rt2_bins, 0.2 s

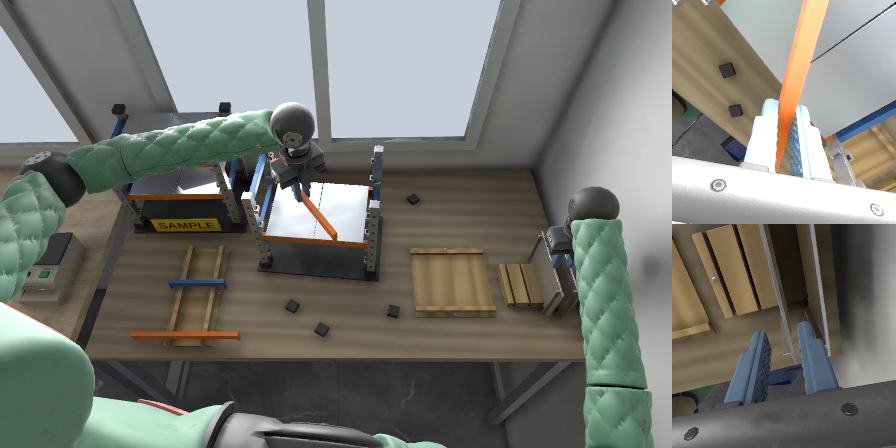R 651 -732 190, 1 -9 -100, 10 -99 9, 24. L 700 -109 318, 0 0 -100, 64 -76 0, 11. Base. Camera 51 -285 1107, 58 9 -81, 11 -99 -3

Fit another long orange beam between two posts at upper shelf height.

0 128 128 128 128 128 128 200 150 121 135 129 129 159 255 128 128 128
